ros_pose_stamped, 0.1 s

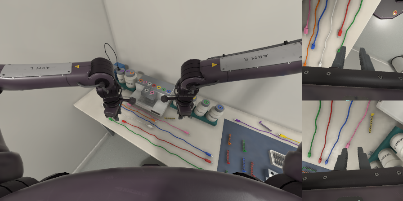R 400 -159 195, 0 -8 -100, 100 4 0, 22. L 396 175 196, 1 9 -100, -99 13 0, 30. Base. Head 0 52. Camera 126 -5 674, 62 0 -79, 0 -100 0
right_pose: {position: {x: 0.3997, y: -0.1590, z: 0.1948}, orientation: {x: 0.691, y: 0.722, z: -0.029, w: 0.030}}
right_gripper: {position: 0.0222}
left_pose: {position: {x: 0.3960, y: 0.1748, z: 0.1963}, orientation: {x: -0.661, y: 0.749, z: 0.030, w: 0.033}}
left_gripper: {position: 0.0303}
base: {forward: 0.0000, left: 0.0000, turn_left: 0.000}
head: {pan: 0.000, tilt: 0.907}

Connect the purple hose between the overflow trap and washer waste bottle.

right_pose: {position: {x: 0.4048, y: -0.1514, z: 0.1939}, orientation: {x: 0.691, y: 0.722, z: -0.034, w: 0.031}}
left_pose: {position: {x: 0.4011, y: 0.1825, z: 0.1929}, orientation: {x: -0.661, y: 0.749, z: 0.029, w: 0.028}}
base: {forward: -0.0117, left: -0.0157, turn_left: -0.017}
